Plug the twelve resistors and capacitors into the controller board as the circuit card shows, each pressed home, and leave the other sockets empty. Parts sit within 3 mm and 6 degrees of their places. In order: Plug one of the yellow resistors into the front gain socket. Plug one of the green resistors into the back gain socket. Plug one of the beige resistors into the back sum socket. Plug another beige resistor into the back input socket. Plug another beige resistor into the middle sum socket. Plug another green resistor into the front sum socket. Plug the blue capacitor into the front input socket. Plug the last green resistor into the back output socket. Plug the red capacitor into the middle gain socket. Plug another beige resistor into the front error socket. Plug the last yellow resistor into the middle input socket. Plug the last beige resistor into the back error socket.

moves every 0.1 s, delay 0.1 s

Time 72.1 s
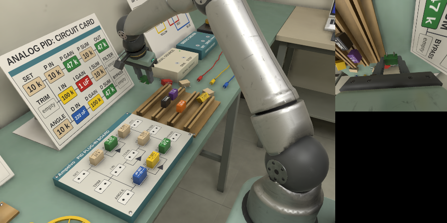C535 R485637489517594530413500550036e531538415

R495496439499499500500e506476470
R495499438e507479471
R495501439500499500500
R495505441
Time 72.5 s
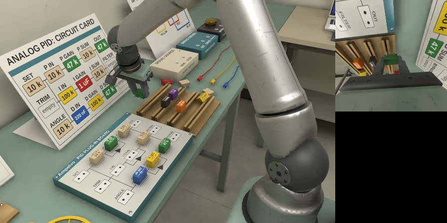C535 R482636461516594531412499548036e533528401

R496508447499499499500
R497511460
R498513472
R499513485
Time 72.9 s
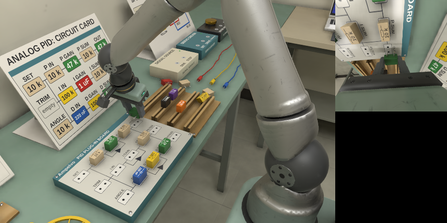C535 R481640443517594530412500548036e532526394

R499511495
R500507500
R500504501500499500515
R500501500500499501511
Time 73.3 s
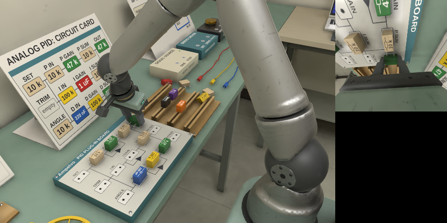C535 R481644442517594530412500547048e530527395

R500500500
hold
hold
R500499500495500502500
